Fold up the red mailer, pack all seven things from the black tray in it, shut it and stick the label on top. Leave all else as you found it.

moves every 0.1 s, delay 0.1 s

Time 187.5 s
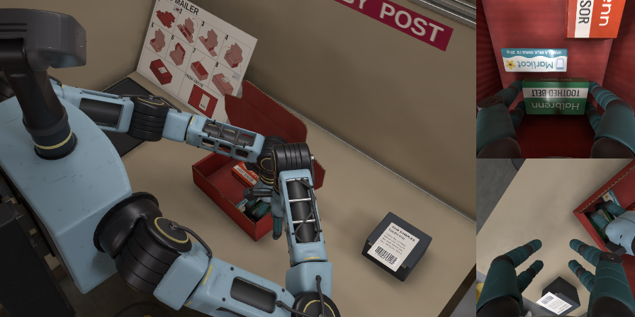C549 R526740403500600500499500600040t518472631i519528631m481528631r481472631e527702329 L521776440500600500576500565093t518554631i519445632m481445632r481554632e448704452

Lt500503500i500498500r500503500
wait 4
L497499501
L497499502
hold
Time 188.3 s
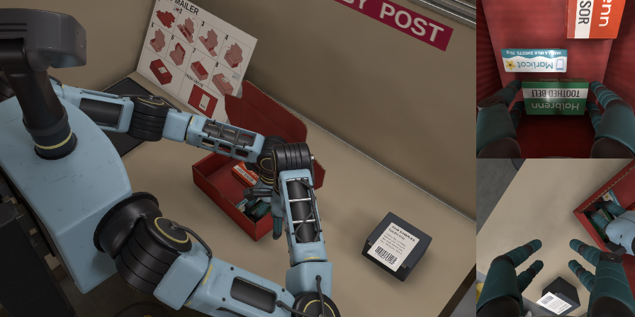C549 R526740403500600500499500600040t518472631i519528631m481528631r481472631e527702329 L521776440500600500576500565101t518559631i519442632m481441631r481558632e447704453

hold
hold
L498488500
L498475500
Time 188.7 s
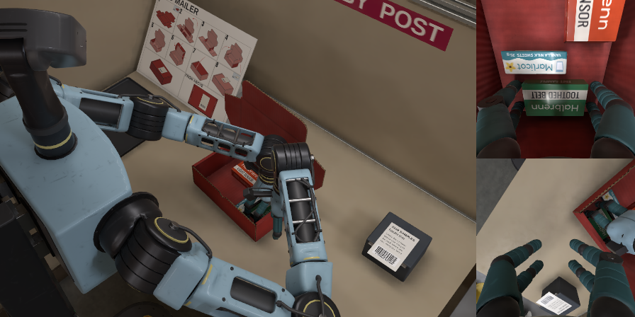C549 R526740403500600500499500600040t518472631i519528631m481528631r481472631e527702329 L521776440500600500576500565101t518559631i519442632m481441631r481558632e447704453

L498456500e500486519
L496443502i500499500r500501500e500482522
L485442509500496500500t500496501i500505501m500506501r500494501
L469452519500491501500t500497500i500503500m500503500r500497500
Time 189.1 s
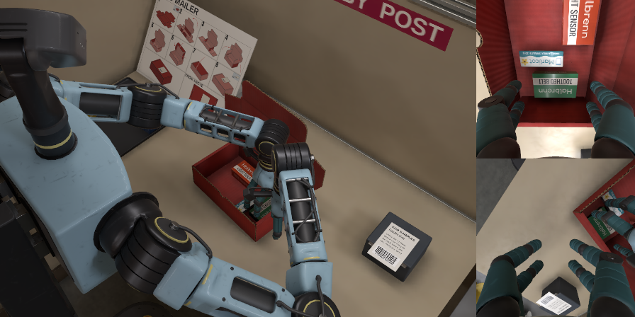C549 R526740403500600500499500600040t518472631i519528631m481528631r481472631e527702329 L521761440501600500576499566101t518559631i519441632m481442631r481559632e446701460

L450471532500484501500t500497501i500505501m500505501r500495501
L435488542499479501500t500498499i500501499m500502499r500498499
L427498548499476501500t500501499i500498499m500499499r500501499
L424501550499475502500t500497500i500504500m500504500r500496500
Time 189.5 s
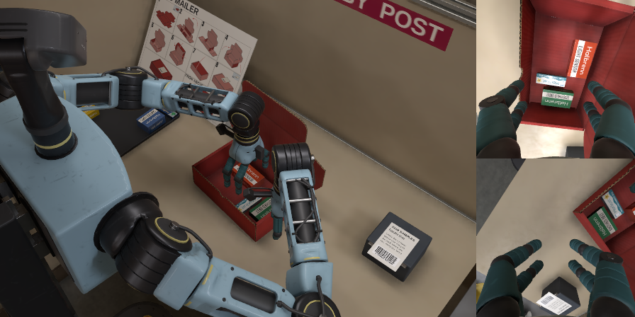C549 R526740403500600500499500600040t518472631i519528631m481528631r481472631e527702329 L503751452502600500561499579093t518555632i519446632m481446632r481554632e434703476

L423502549500475502500t500497500i500503500m500503500r500497500
L424503549500476502500t500495500i500503500m500504500r500496500
L424503549500476502500i500503499m500503499r500497499
L424502549499475502500t500496500m500504500r500497500
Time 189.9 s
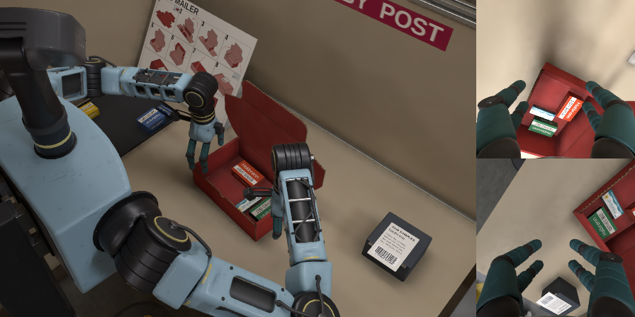C549 R526740403500600500499500600040t518472631i519528631m481528631r481472631e527702329 L477752470501600500535499594087t518551631i519448632m481449632r481551632e407706490

L424502549500475502500t500497500i500503500m500503500r500497500
L424502549500475502500m500503500r500497500
L424502549500475502500t500494500i500510500m500510500r500490500
L424501549500475501500t500496500i500504500m500504500r500496500
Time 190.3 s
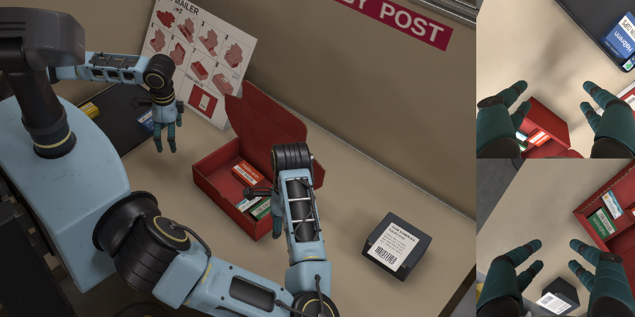C549 R526740404500600500499500600040t518472631i519528631m481528631r481472631e527702329 L451752488501600500505500600081t518548631i519451631m481453631r481548631e378699495

L424501548500475501500i500504500r500497500
L425501548500476501500t500496500i500504500m500505500r500495500
L426501548500476501500t500492500i500511500m500512500r500488500
L426500549500476501500t500498500i500502500m500503500r500498500
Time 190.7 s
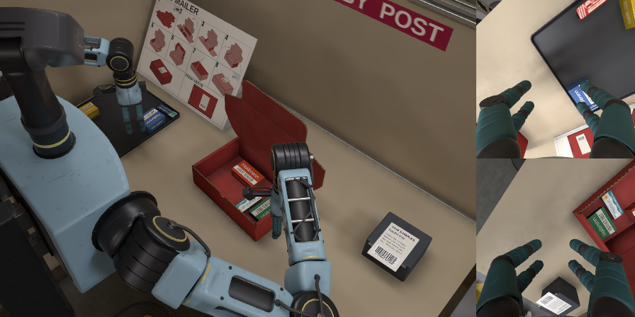C549 R526740404500600500499500600040t518472631i519528631m481528631r481472631e527702329 L424753506500600500474500597069t518542631i519457631m481459631r481541631e354679491

L426500549500475501500t500493499i500510499m500509499r500491499e479457481
L426500549501475500500t500499500i500501500m500499500r500500499e485468483
L425500548501475500500m500498500r500501500
L429500545501477501500i500498500
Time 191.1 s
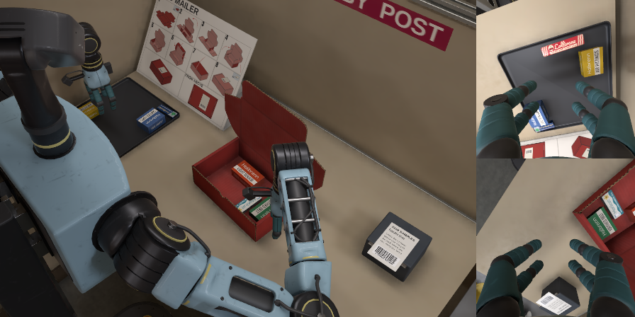C549 R526740404500600500499500600040t518472631i519528631m481528631r481472631e527702329 L398754524500600499446501584056t518537631i519464631m481465631r481535631e345662484

L451500530501484501500m500498500
L476500514
hold
hold
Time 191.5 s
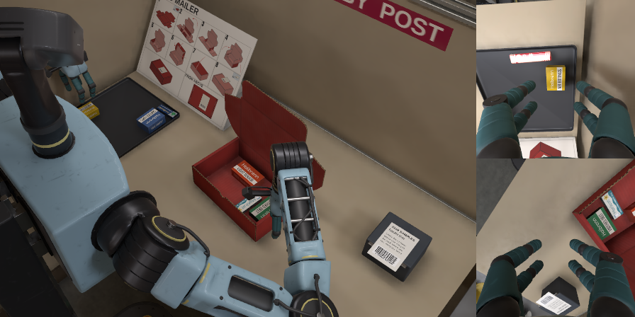C549 R526740404500600500499500600040t518472631i519528631m481528631r481472631e527702329 L382754534500600500432500573059t518538631i519463631m481463631r481537631e344658482

hold
hold
hold
L501499498
L502499497
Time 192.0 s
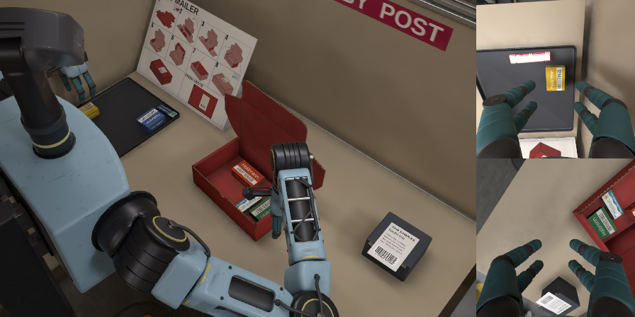C549 R526740404500600500499500600040t518472631i519528631m481528631r481472631e527702329 L382754534500600500432500573059t518538631i519463631m481463631r481537631e344658482

hold
hold
hold
L500517498t500503500i500497500m500497500r500503500
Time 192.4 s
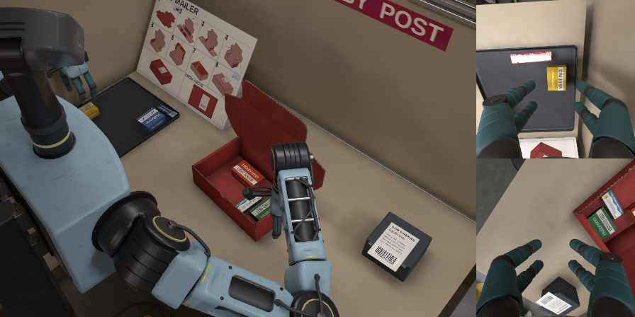C549 R526740404500600500499500600040t518472631i519528631m481528631r481472631e527702329 L383754534500600500432500573059t518538631i519463631m481463631r481537631e344658482

L500534497
L500543497i500497500m500497500r500503500
L499540499
L499531499
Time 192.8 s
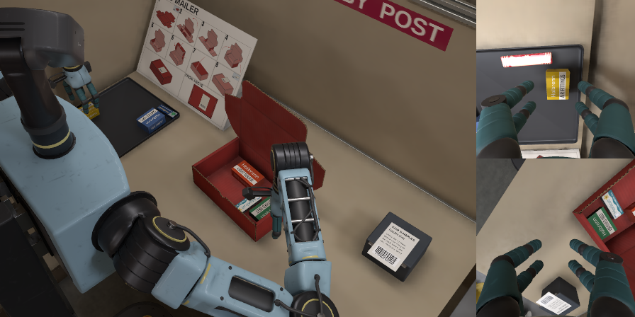C549 R526740404500600500499500600040t518472631i519528631m481528631r481472631e527702329 L383765533500600500432500574064t518540631i519460631m481460631r481540631e345663484

L499523498
L500513498
L500507498
L500502499
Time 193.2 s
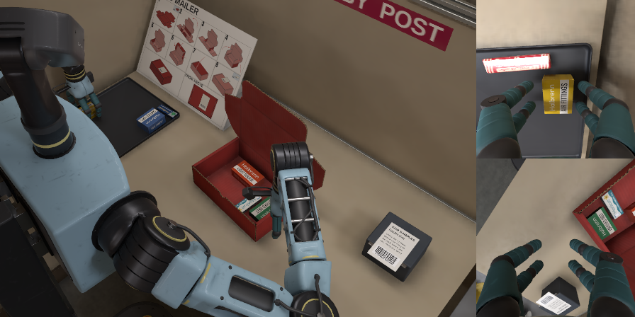C549 R526740404500600500499500600040t518472631i519528631m481528631r481472631e527702329 L383773533500600500432500574065t518541631i519460631m481460631r481540631e347669487

hold
hold
Lt500494500i500506500m500506500r500495500
Lt500488500i500512500m500512500r500488500
Lt500488500i500512500
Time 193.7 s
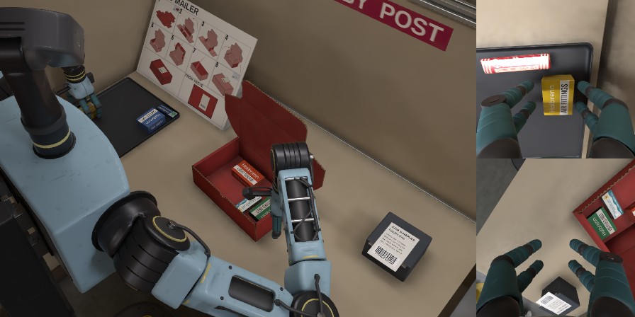C549 R526740404500600500499500600040t518472631i519528631m481528631r481472631e527702329 L383774533500600500432500573063t518540631i519460631m481460631r481540631e347669487

Lt500490500i500511500m500511500r500489500
Lt500495499i500507499m500507499r500493499
Lt500491498i500514497m500513497r500487497
Lt500487496i500521494m500520494r500480494
hold
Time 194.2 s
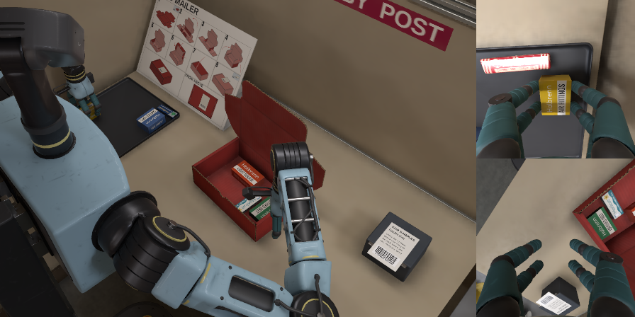C549 R526740404500600500499500600040t518472631i519528631m481528631r481472631e527702329 L383774533500600500432500573040t518528631i519471631m481472631r481529631e347669487

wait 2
L500489499
L501477498
L507454494
L518438487500501500500
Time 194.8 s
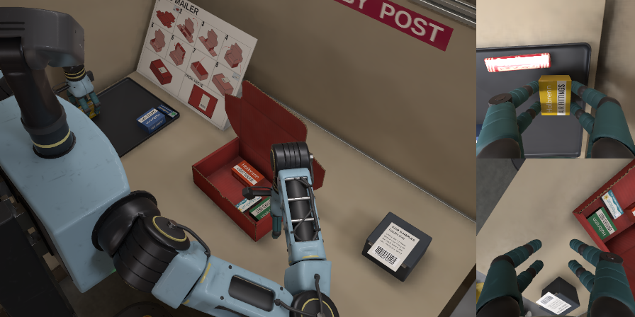C549 R526740404500600500499500600040t518472631i519528631m481528631r481472631e527702329 L383771533500600500432500574039t518527630i519471631m481472631r481528631e347667486

L537443475500507500500
L554462463499514500500
L567482455499520500500
L573493452499524500500
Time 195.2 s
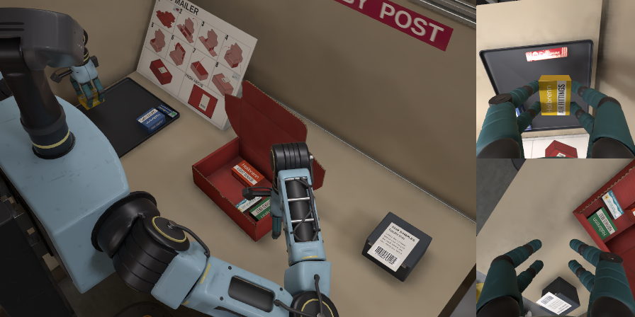C549 R526740403500600500499500600040t518472631i519528631m481528631r481472631e527702329 L394753526500600501438499578039t518527630i519471631m481472631r481528631e344658483

L575498450499526499500
L575499450499527499500
L574499449499527499500
L575499450500526499500e551565520
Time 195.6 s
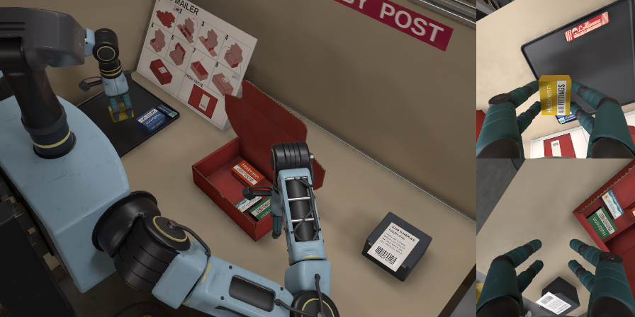C549 R526740404500600500499500600040t518472631i519528631m481528631r481472631e527702329 L420751509499600500464500593039t518527630i519471631m481472631r481528631e350672489

L575499450500526499500
L576499450500526499500
L575499449500527499500
L575499449500527499500
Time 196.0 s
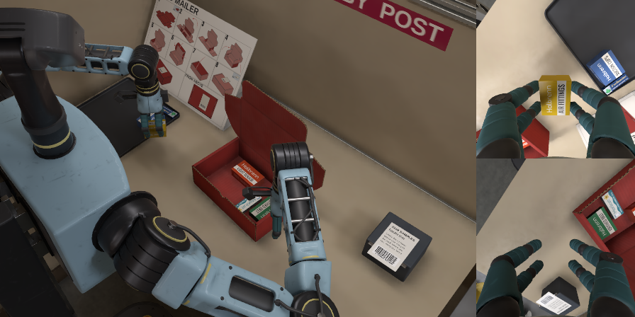C549 R526740404500600500499500600040t518472631i519528631m481528631r481472631e527702329 L446751491499600500496500600039t518527630i519471631m481472631r481528631e370694495

L575499449500527499500
L575499449500527499500
L574499449500527499500
L574499449500526499500
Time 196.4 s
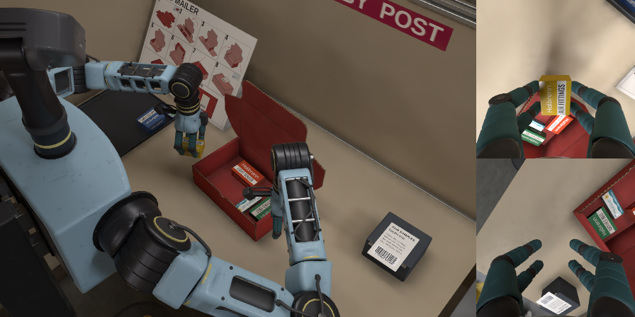C549 R526740404500600500499500600040t518472631i519528631m481528631r481472631e527702329 L473751473499600500529501596039t518527630i519471631m481472631r481528631e400706492

L574500449500526499500
L574499449500526498500
L574499450500527498500
L570500452500525498500
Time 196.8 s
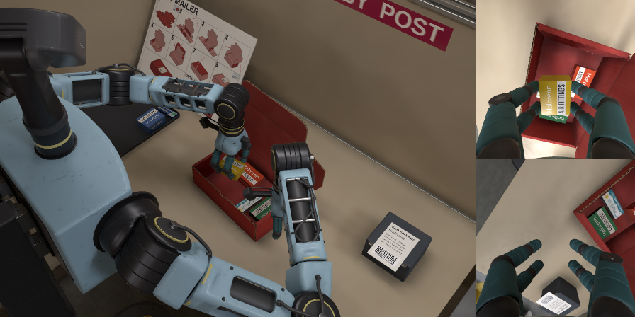C549 R526740403500600500499500600040t518472631i519528631m481528631r481472631e527702329 L500751455498600500558501581039t518527630i519471631m481472631r481528631e429704479

L553502464500517498500
L532507478500508497500
L514527491
L504547498
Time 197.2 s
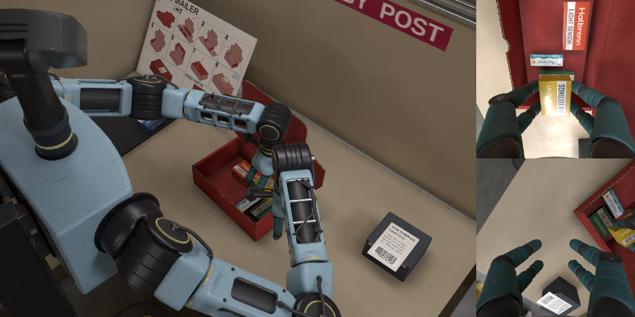C549 R527740403500600500499500600040t518472631i519528631m481528631r481472631e527702329 L521752440498600501576501565039t518527630i519471631m481472631r481528631e447697461

L499548501
L498535502
L498518501
L498510501t500492498i500516496m500515496r500486497
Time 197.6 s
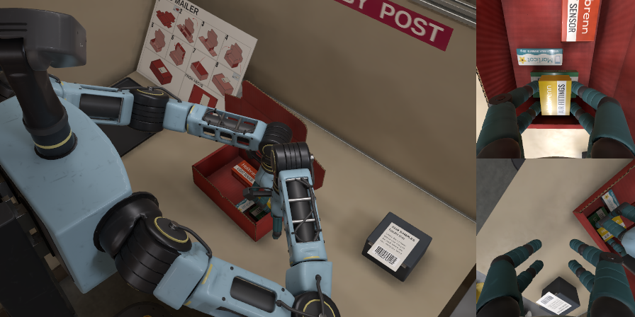C549 R526740403500600500499500600040t518472631i519528631m481528631r481472631e527702329 L522766440499600500576500565039t518527630i519471631m481472631r481528631e448701456

L498504501t500497499i500505499m500505499r500495499
Lt500501500i500499500m500499500r500501500
Lt500503500i500497500m500497500r500503500
Lt500505500i500495500m500495500r500505500
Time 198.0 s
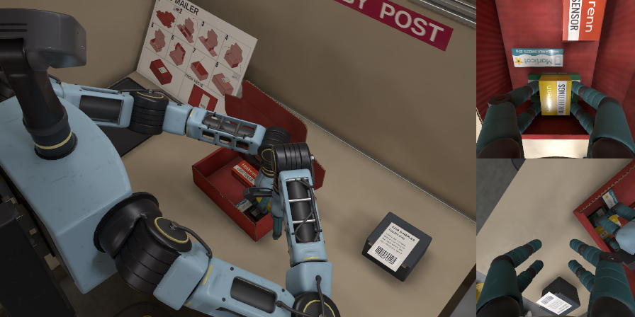C549 R526740403500600500499500600040t518472631i519528631m481528631r481472631e527702329 L522769440500600500576500565041t518528630i519471631m481472631r481529631e448702455

Lt500507500i500494500m500493500r500506500
Li500496500m500495500
Lt500503501
Lr500501500
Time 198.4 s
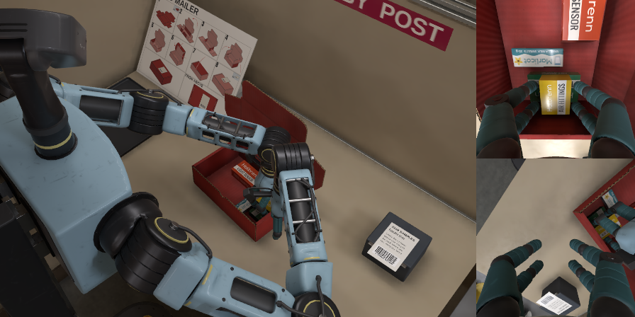C549 R526740403500600500499500600040t518472631i519528631m481528631r481472631e527702329 L522769440500600500576500565052t518534630i519466631m481466631r481534631e448702456

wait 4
L497499501
hold
L497499501
hold
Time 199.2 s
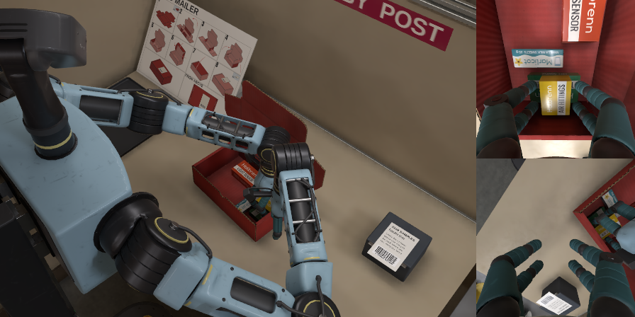C549 R526740403500600500499500600040t518472631i519528631m481528631r481472631e527702329 L522769440500600500576500565055t518536631i519465631m481465631r481535631e447702456

L498499500
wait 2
L498491500
L498480500
L498468500
